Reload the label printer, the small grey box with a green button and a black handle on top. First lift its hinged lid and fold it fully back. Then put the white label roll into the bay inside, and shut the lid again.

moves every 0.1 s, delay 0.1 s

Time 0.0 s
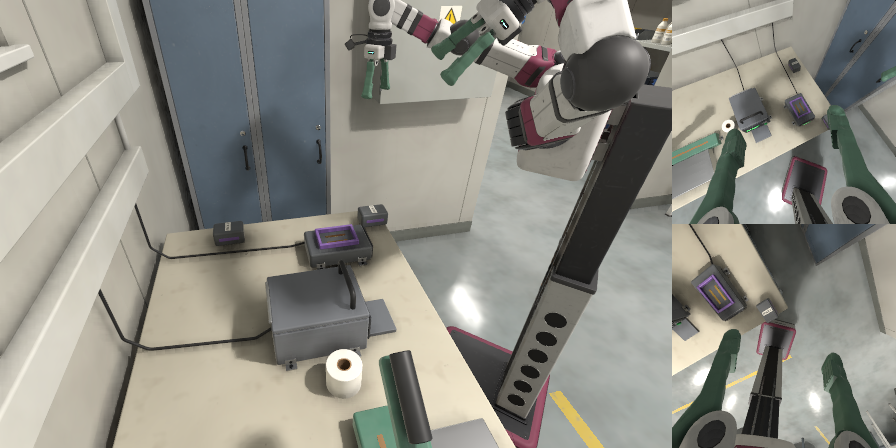C534 R529573528500600500554500584100e586537532 L547535433434573517505482598100e581524372

hold
R500497500e500497500 L500497500e500497500
R500491500e500491500 L500491500e500491500
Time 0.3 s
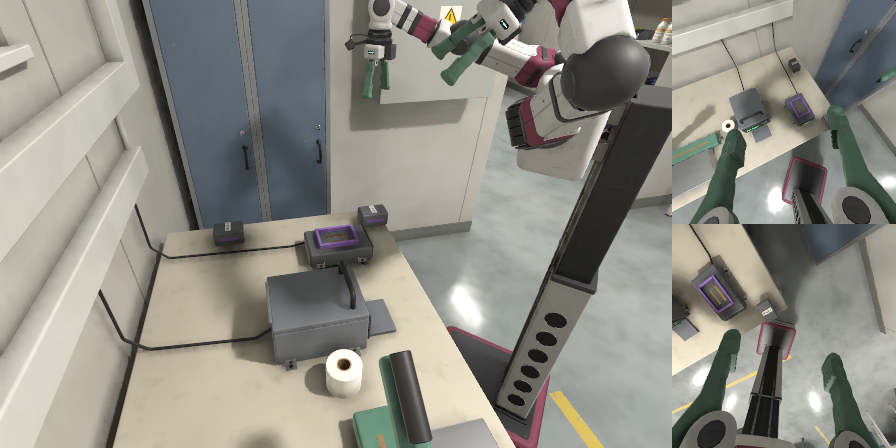C534 R529572528500600500554500584100e586536532 L547534433434573517505482598100e581524372

R500483500e500483500 L501483500e501483500
R501476500e502472497 L501477500e504477500
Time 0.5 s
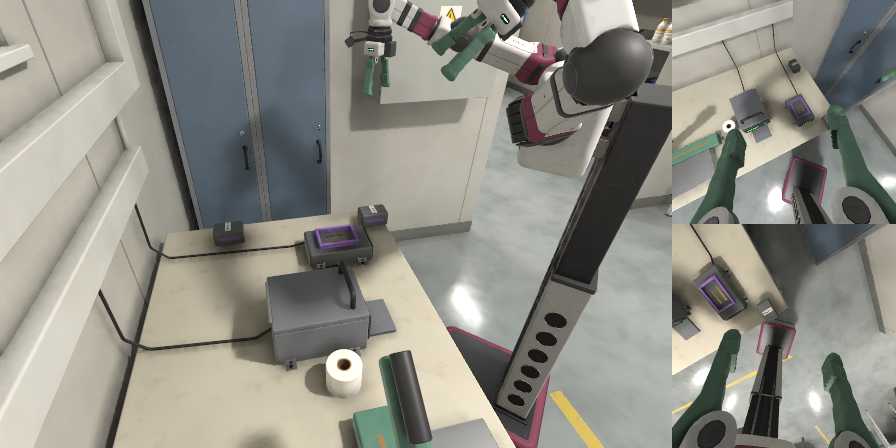C534 R529569528500600500554500584100e586532532 L547531433434573517505482598100e582520372

R501472500e504464494 L501473500e509474501
R501475500e502470496 L501475500e506476500
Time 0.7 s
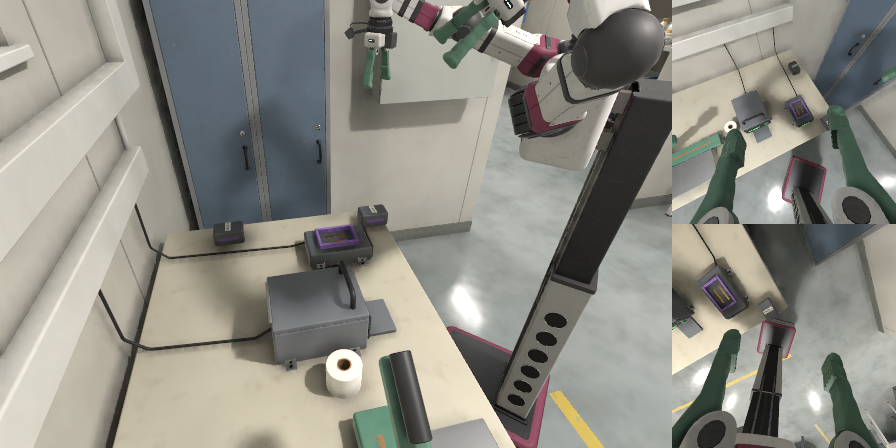C534 R529564528500600500554500584100e587529532 L547526433434573517505482598100e582517372

R500480500e500480500 L501479500e500480500
R499481500e500481501 L500481501e498481500
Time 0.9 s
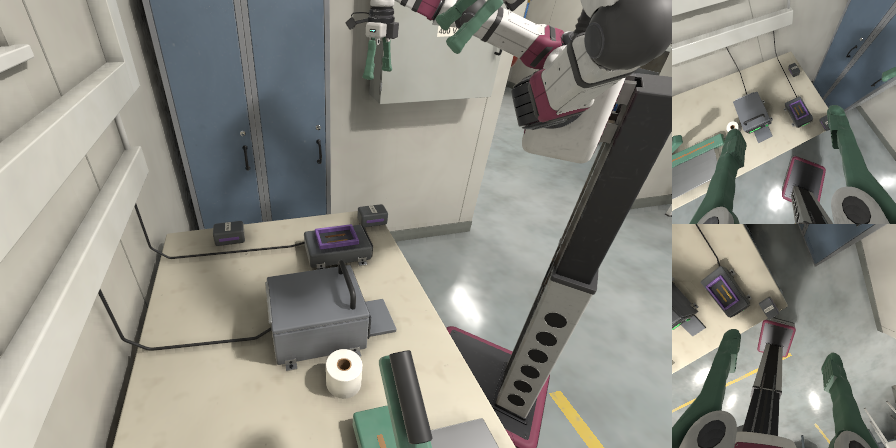C534 R530559527500600500554500584100e587521531 L547521433434573517505482598100e584512372

R498482500e499484502 L499482501e496481500
R499487501e496495506 L499487501e490486499
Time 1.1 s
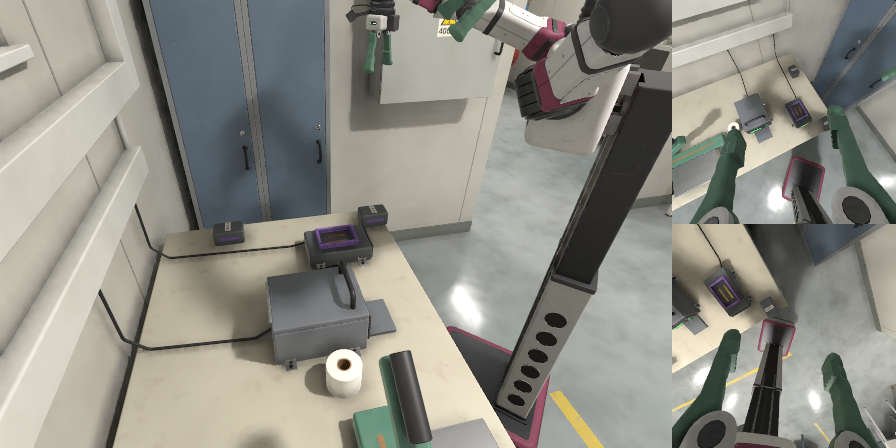C534 R529553527500600500554500584100e587516531 L547516433434573517505482598100e583505372

hold
L500499500
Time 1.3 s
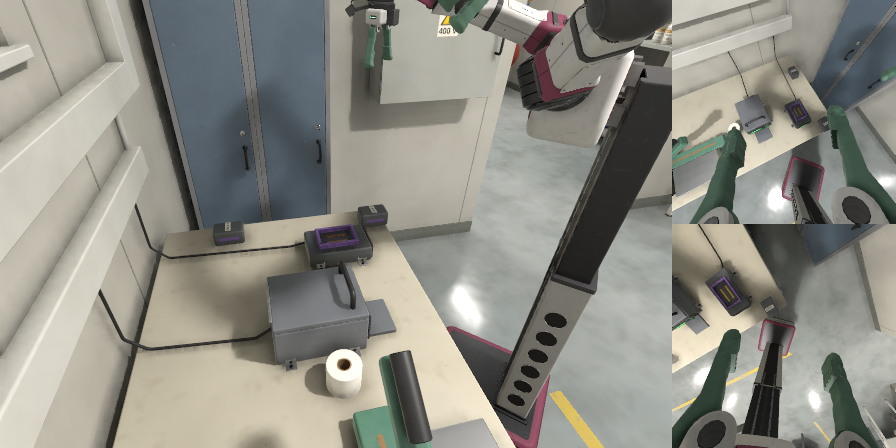C534 R529552528500600500554500584100e586516532 L547514433434573517505482598100e581503372

hold
hold
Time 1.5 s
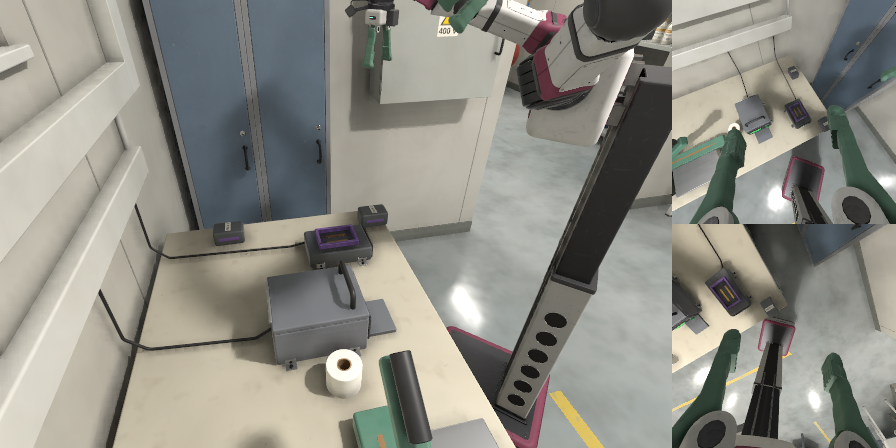C534 R529552528500600500554500584100e586516532 L547514433434573517505482598100e581504372

hold
hold
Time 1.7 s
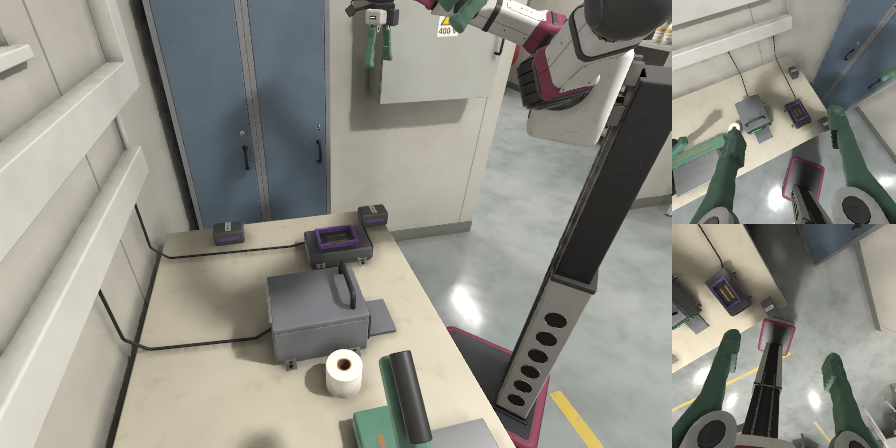C534 R529552528500600500554500584100e586516532 L547514433434573517505482598100e581504372

L498501501499500500500
L493503502498501500500
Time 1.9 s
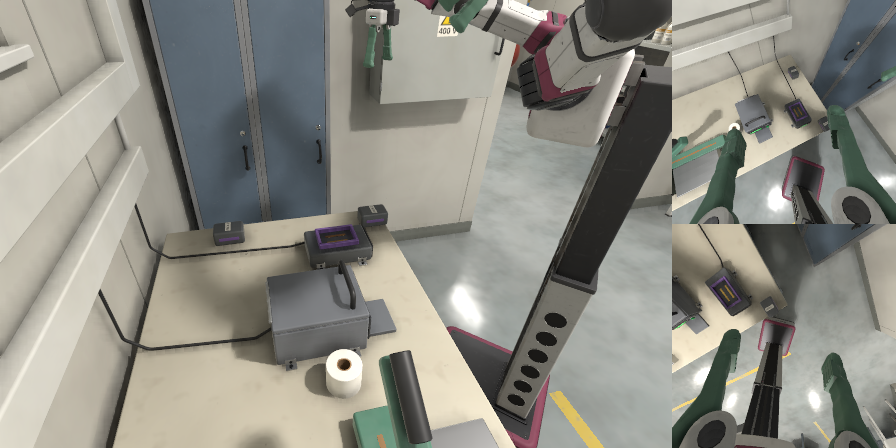C534 R530552528500600500554500584100e586516532 L547514433434573517505483598100e581503372

L487506503496503500500
L481510504494504500500
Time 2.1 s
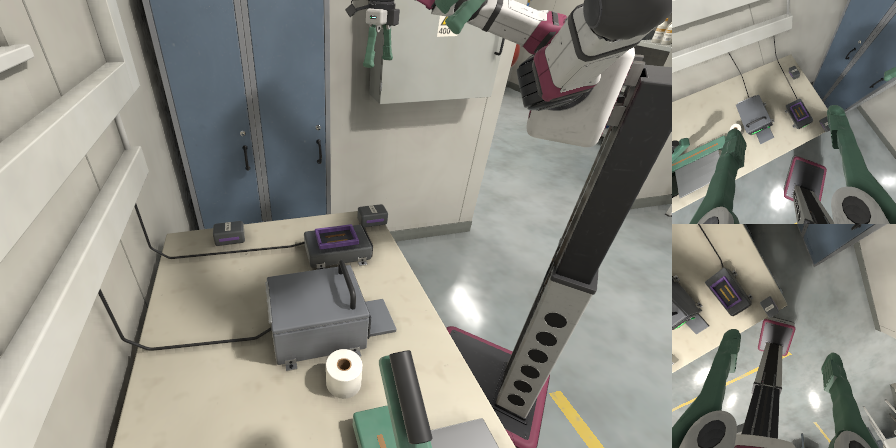C534 R530552528500600500554500584100e586516532 L544516434434574516507485599100e579504373

L475514505493505500500
L471519506491507500500
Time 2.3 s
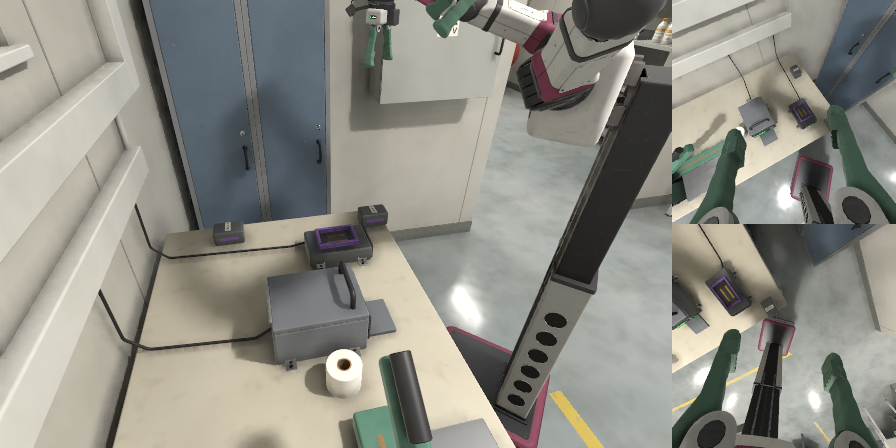C534 R530552528500600500554500584100e586516532 L539519435435575514511491599100e575504374

L467525506489508500500
L465531506488509500500
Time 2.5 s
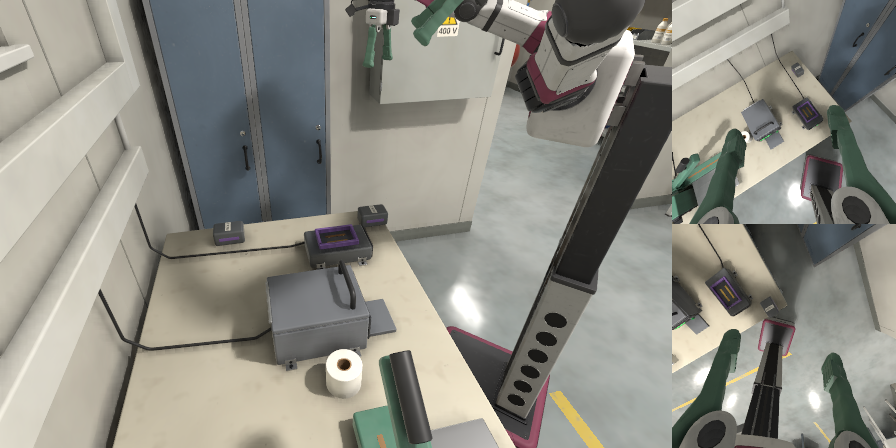C534 R529552528500600500554500584100e586516532 L531524436436576512517499599100e571506375

L464538505487511500500
L464545503486512499500e476518504
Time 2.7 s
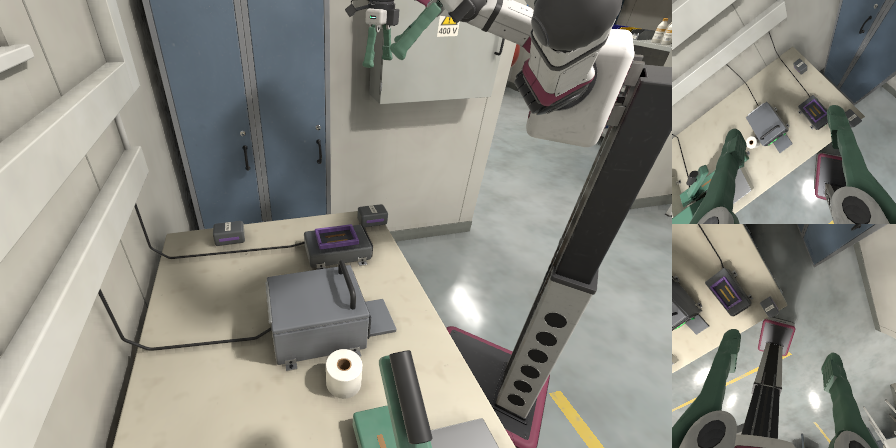C534 R529552528500600500554500584100e586516532 L525530437437577510523506597100e568507376

L464552501485513499500e483518503
L468558497485514499500e482525501
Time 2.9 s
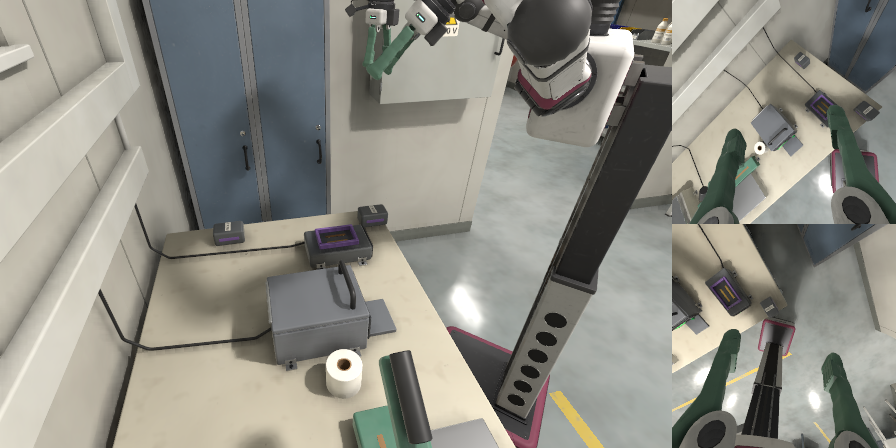C534 R529552528500600500554500584100e586516532 L517541438439579507532516593100e562511377

L474563494485515498500
L480567491485515498500
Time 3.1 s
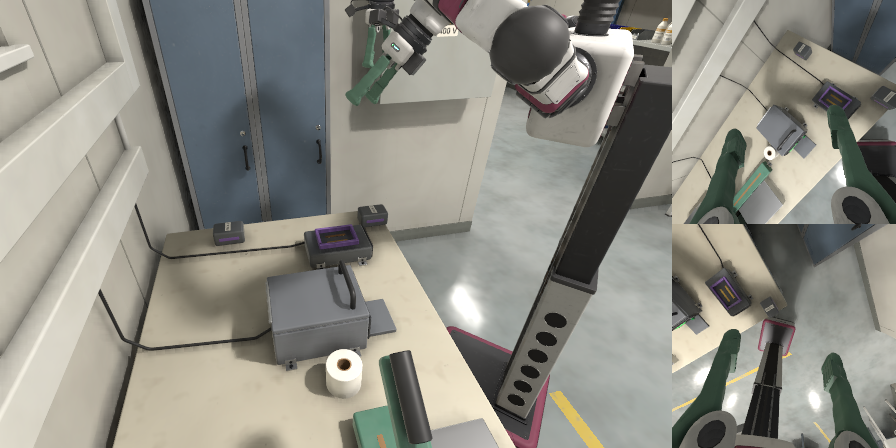C534 R529552528500600500554500584100e586516532 L509558436441581504545529585100e556521377

L487570487485516498500
L494571483485516497500
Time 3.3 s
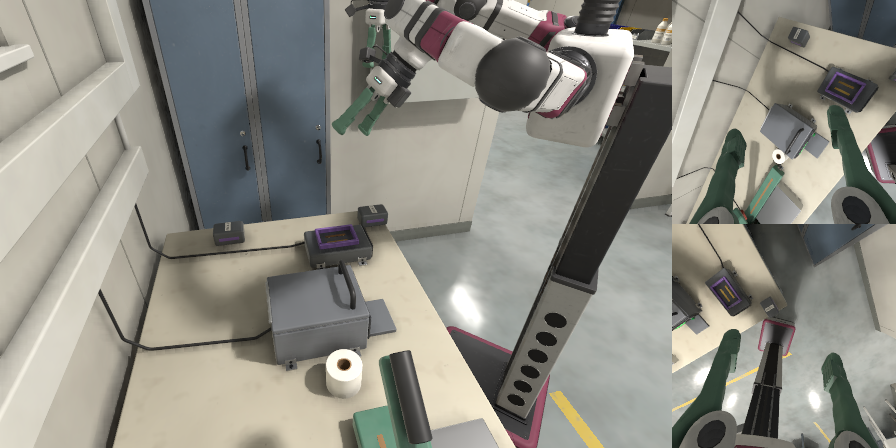C534 R529552528500600500554500584100e586516532 L505574434443582502555537575100e555529376

L502569479486515497500
L509567477487515497500
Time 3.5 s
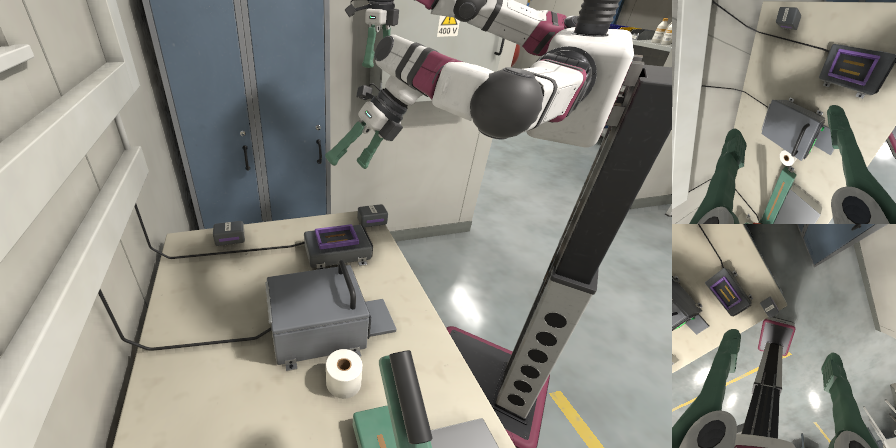C534 R529552528500600500554500584100e586516532 L505590429445583499564543564100e556538374

L516563476487514496500
L520557474488513496500
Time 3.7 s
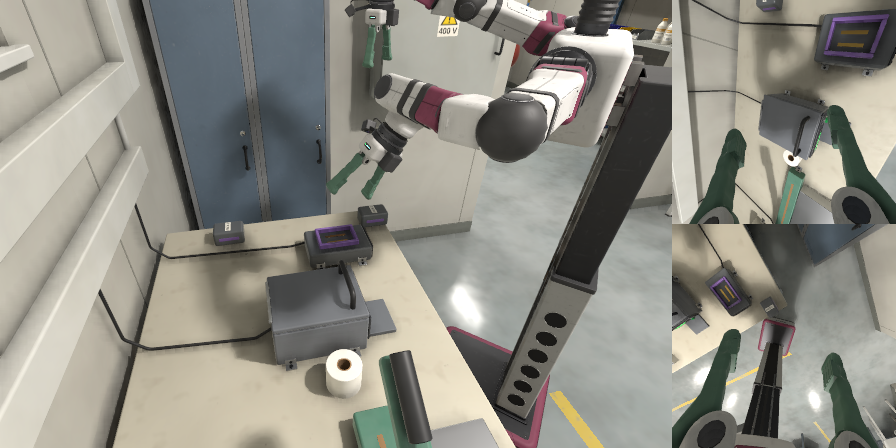C534 R529552528500600500554500584100e586516532 L507601425446584498570546555100e557541372

L523551474489512497500
L525544475490511497500
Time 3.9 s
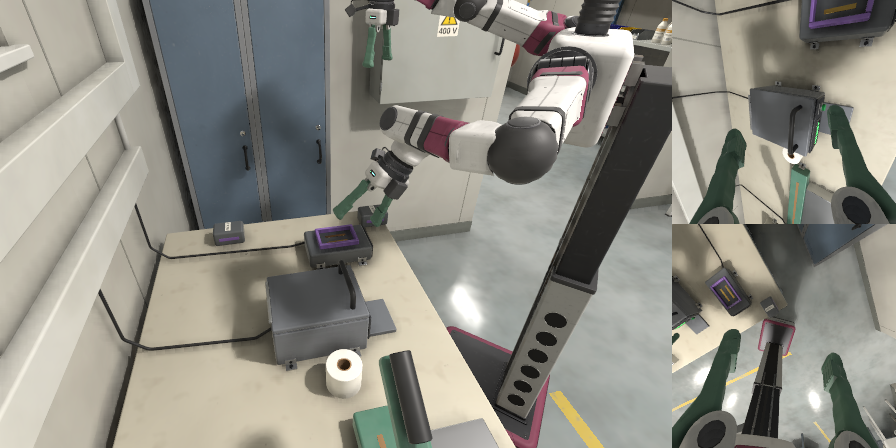C534 R529552528500600500554500584100e586516532 L513616418448585495577550541100e564551368

L525537477491510496500
L523531480492509497500
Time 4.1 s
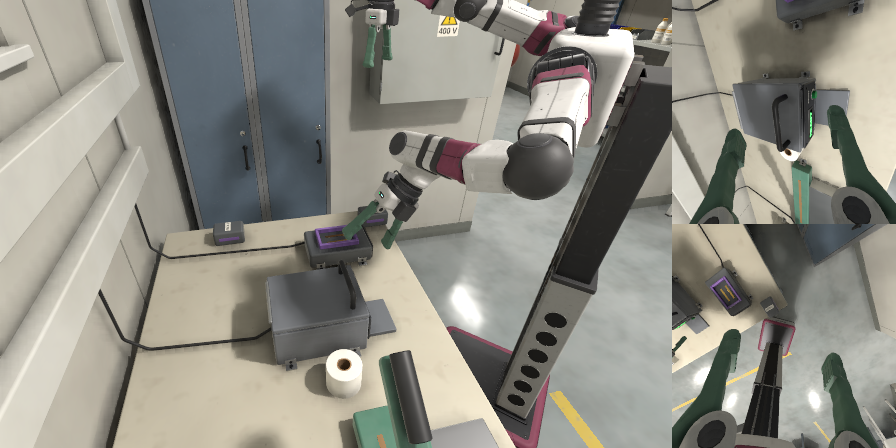C534 R529552528500600500554500584100e586516532 L518624412449586493581550531100e569554366

L521524483493507497500
R500500500 L518518486495505498500
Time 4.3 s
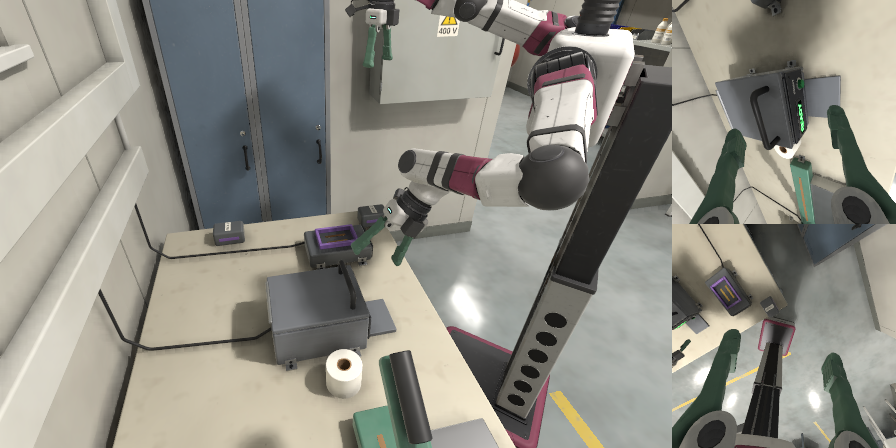C534 R529552528500600500554500584100e586516532 L522629409450586492583550525100e572556365

L513512490496503498500
L508507494497502499500
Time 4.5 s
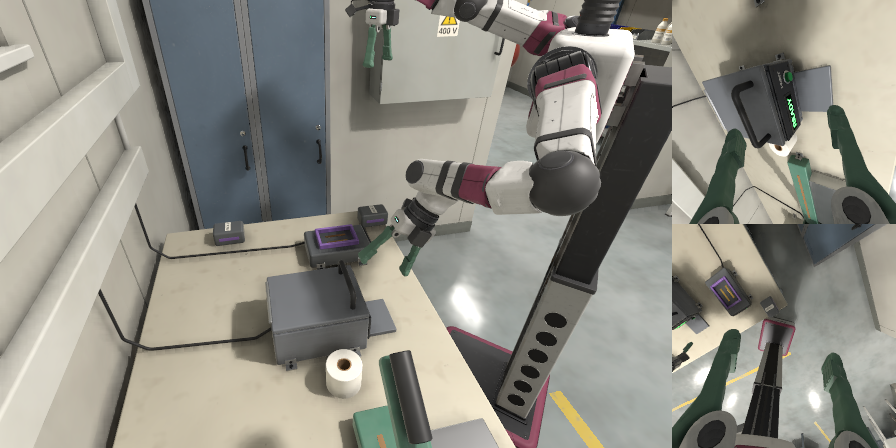C534 R529552528500600500554500584100e586516532 L526633406451587490584550519100e576558363

hold
hold
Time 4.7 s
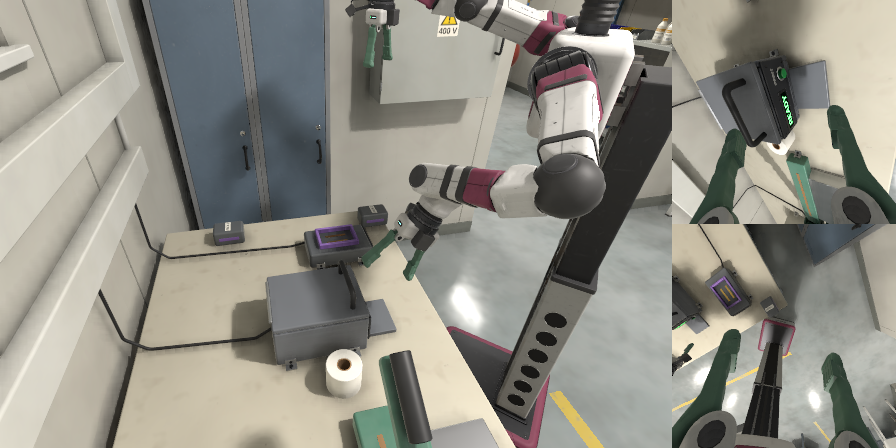C534 R529552528500600500554500584100e586516532 L527634405451586490585550518100e577558363

hold
L499509500500500499496
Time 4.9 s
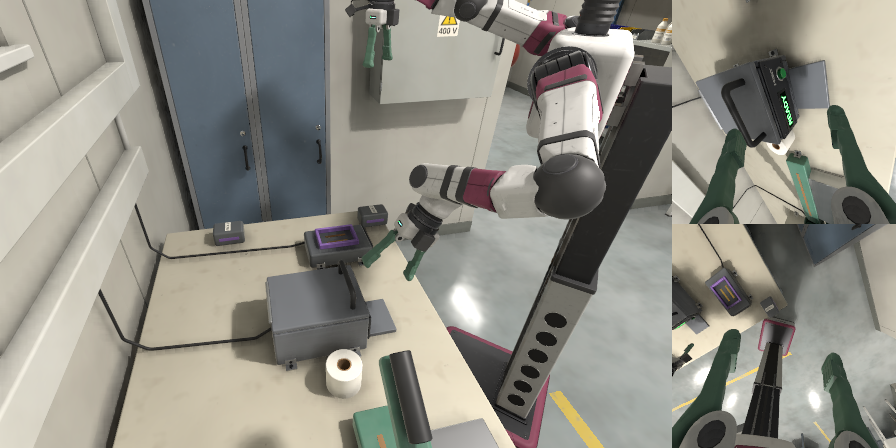C534 R529552528500600500554500584100e586516532 L527634405451587490585550518100e577558363

L498519499
L494522499
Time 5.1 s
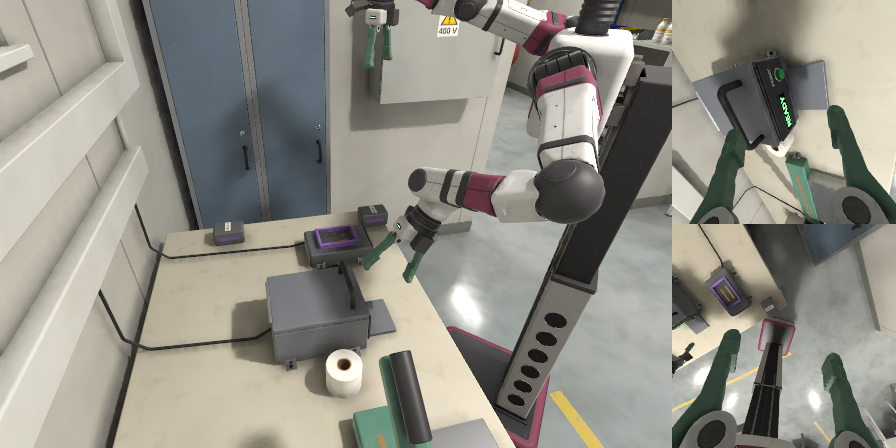C534 R529552528500600500554500584100e586516532 L526638405452587489585549518100e580564364

L490520498
L487517497501501500500
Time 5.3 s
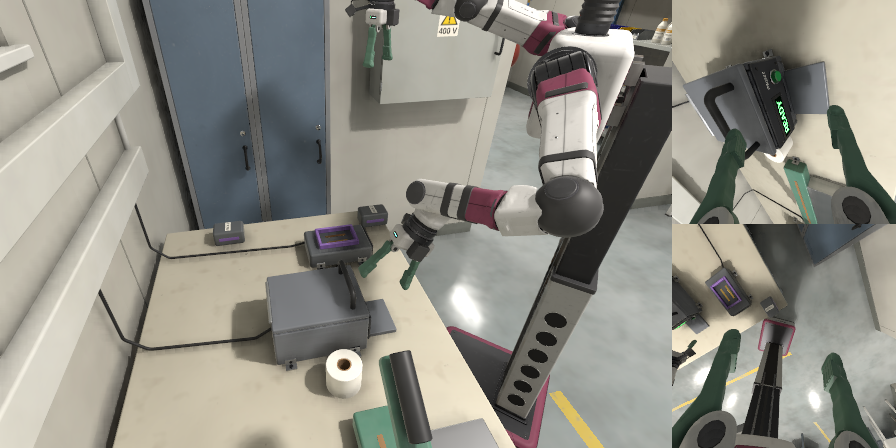C534 R529552527500600500554500584100e586516532 L524643405452587489585549518096e582570365

L485513497
L486509498
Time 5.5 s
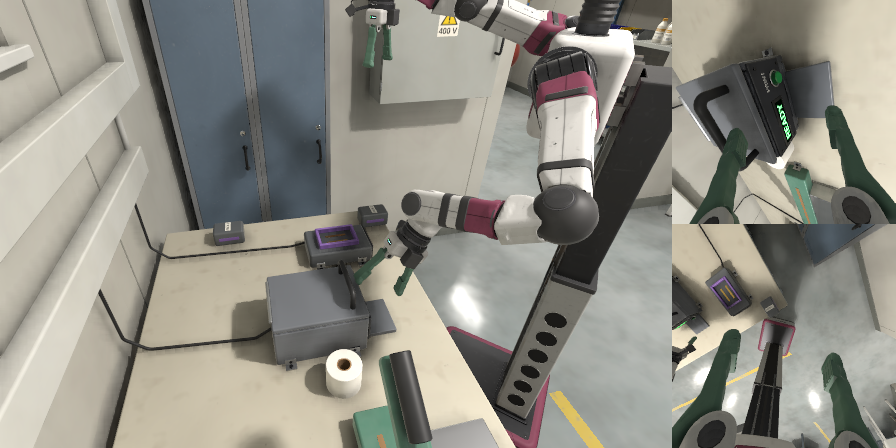C534 R529552527500600500554500584100e586516532 L521646404452587491585549517096e582573367

L488505498
L491499498
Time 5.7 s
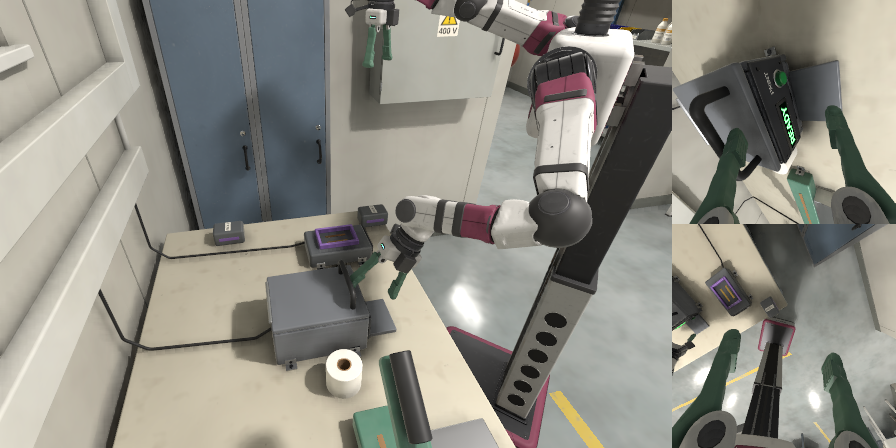C534 R529552528500600500554500584100e586516532 L518647404452587491585549517096e581574368

L493492498
L493481498
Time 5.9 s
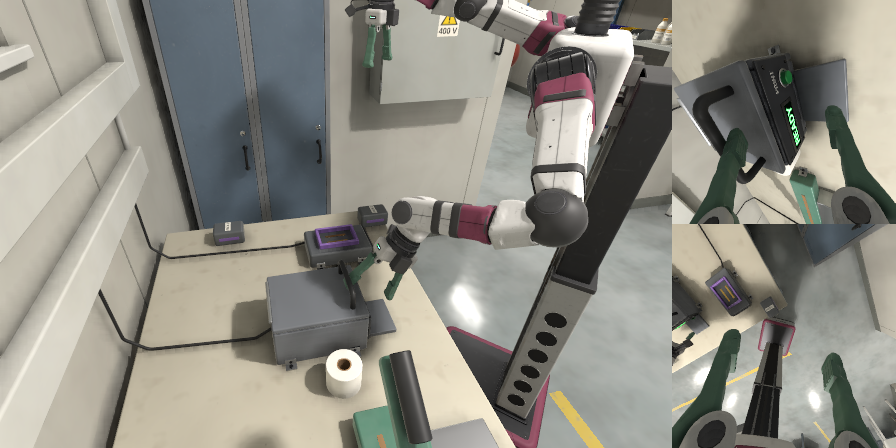C534 R529552528500600500554500584100e586516532 L517646403452587491585549518096e580574368

L490472498500500500493
L484466497
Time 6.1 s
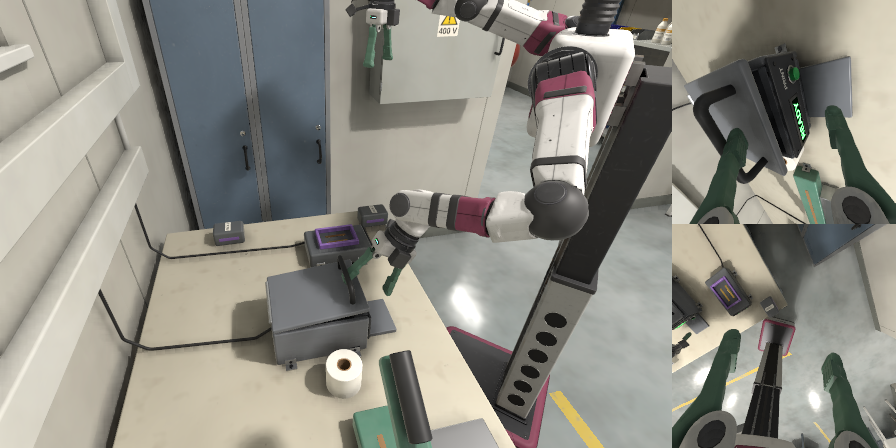C534 R530552528500600500554500584100e586516532 L515641403452587491585549517096e578570367

R499500500 L477463495499500501485
L472463494
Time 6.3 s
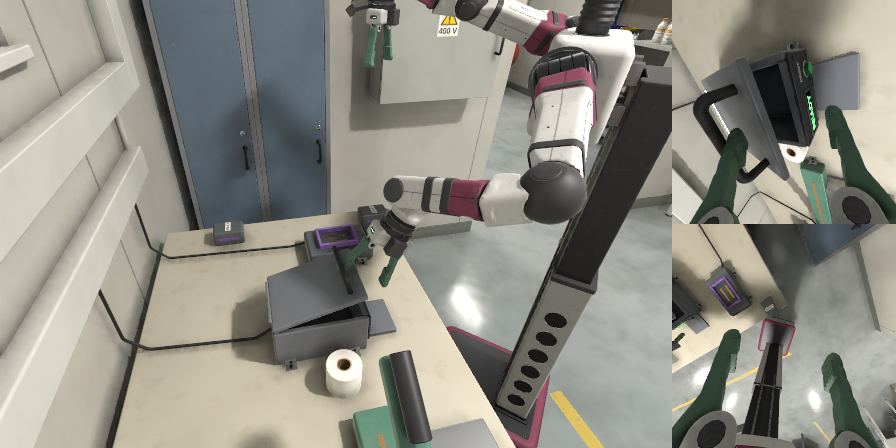C534 R530552528500600500554500584100e586516532 L510632402451587490585550517094e571558366

L469466494500500500479
L466469494
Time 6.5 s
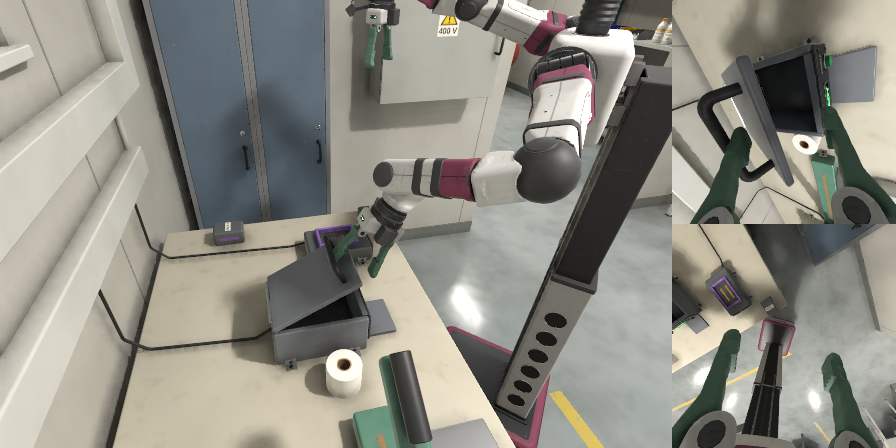C534 R530552528500600500554500584100e586516532 L506626401451587490585550517083e569554366

L464472493500500501486
L461476492
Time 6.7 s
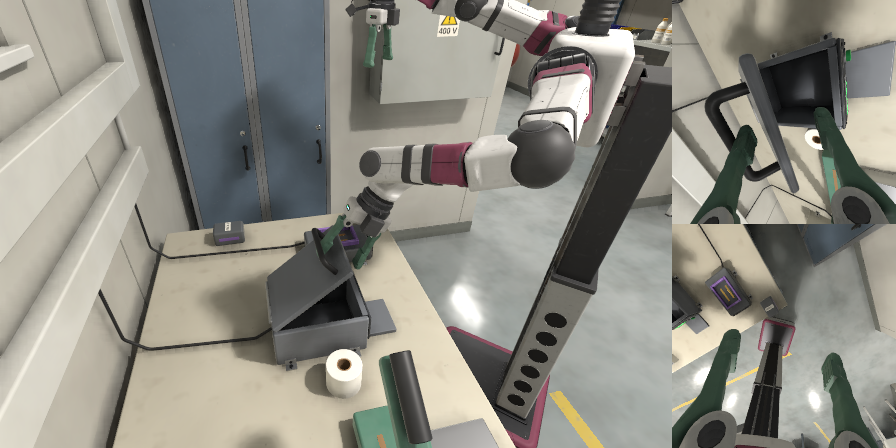C534 R530552528500600500554500584100e586516532 L496618399451587490585550517067e564548368

L459480491500500501496
L458484491500500499500
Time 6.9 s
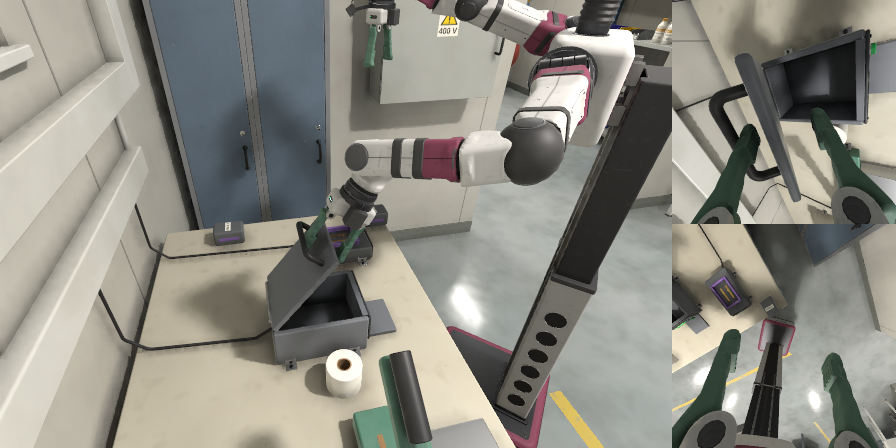C534 R530552528500600500554500584100e586516532 L487613397451587490585550517063e561550370

L458486491500499497500
L462485492500500497500
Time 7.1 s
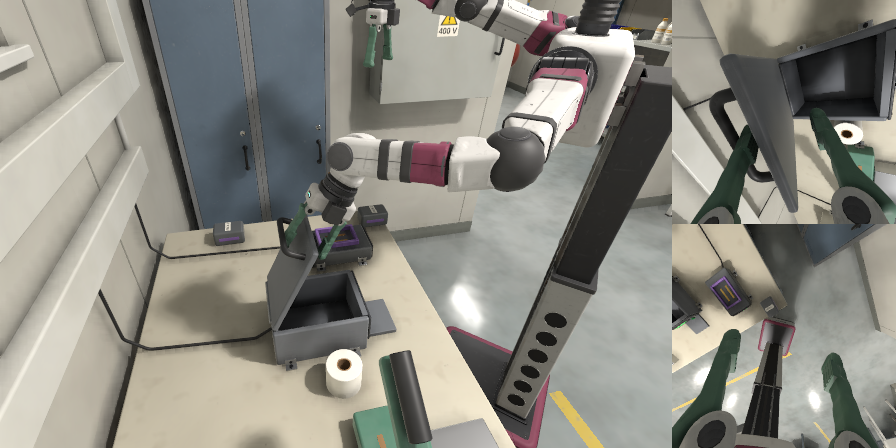C534 R530552528500600500554500584100e586516532 L478610395454588491586547518063e556555374

L466483493500500498500
L470483494500500501500
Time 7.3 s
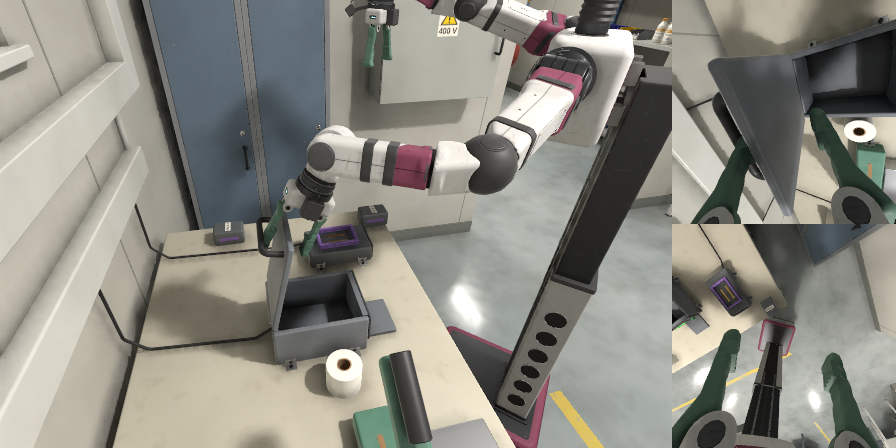C534 R529552527500600500554500584100e586516532 L472608394456589491588545518063e554556377

L473485495499500505500
L475490495498500508500
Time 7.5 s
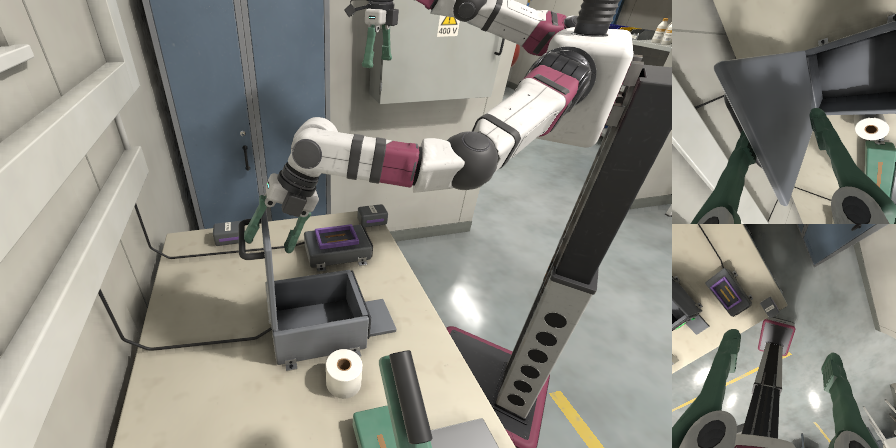C534 R529552528500600500554500584100e586516532 L466604393456589492587545518063e549557382

L476493494498499509500
L478497494498499509500
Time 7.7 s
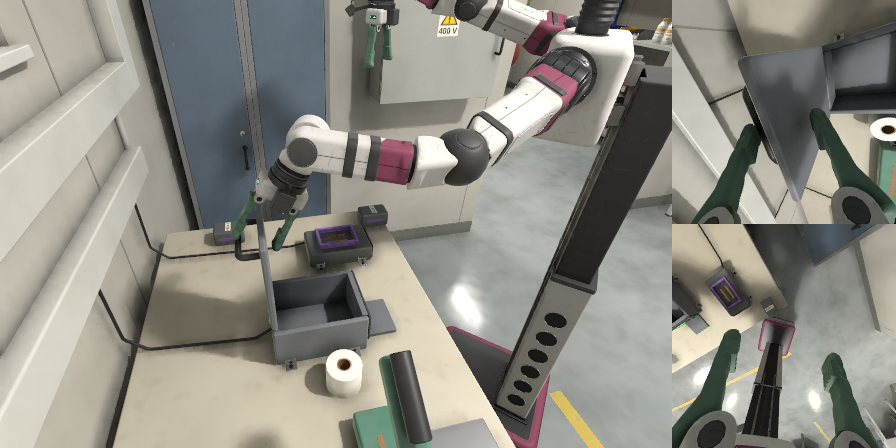C534 R530552528500600500554500584100e586516532 L460602392450586491585550517063e546557385

L480498495498500508500
L484499497498500506500
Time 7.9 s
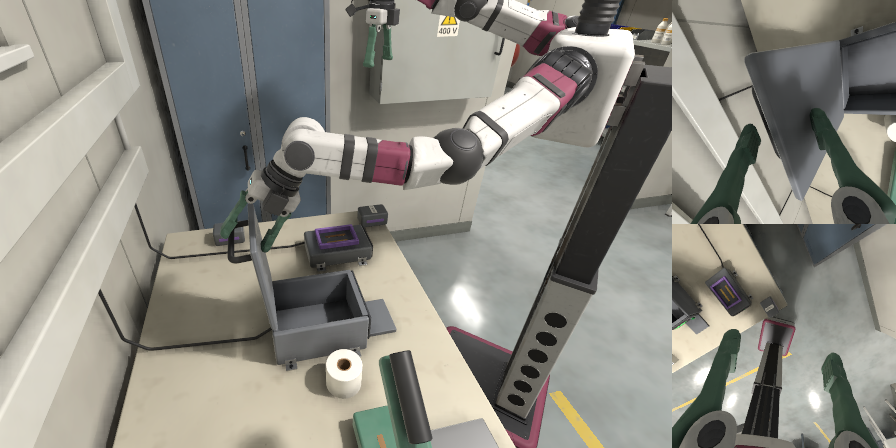C534 R529552528500600500554500584100e586516532 L455602391444582489581557517063e544558388

L489500498499500504500
L494500499499500503500
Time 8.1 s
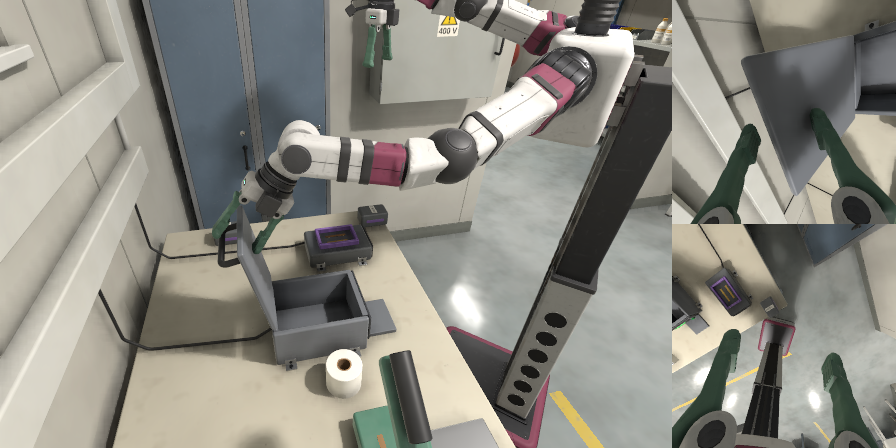C534 R529552528500600500554500584100e586516532 L452602390442581489579559516063e544558389

hold
hold
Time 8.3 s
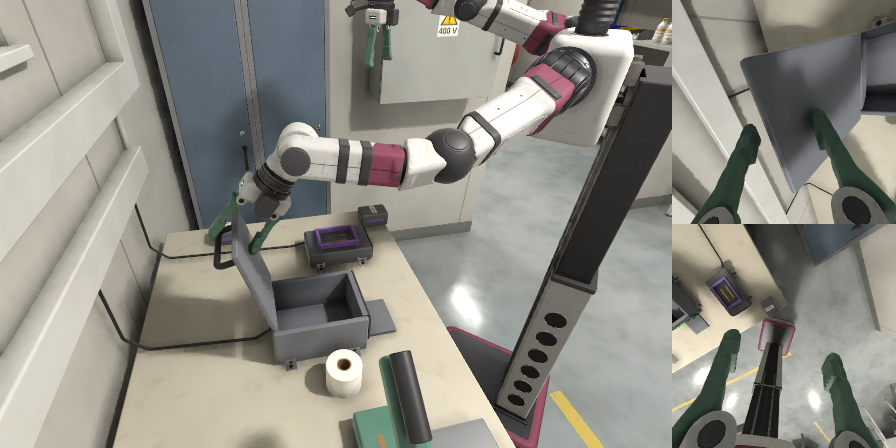C534 R529552528500600500554500584100e586516532 L451602390441580488578560516063e543559389

hold
L505491495502497501500
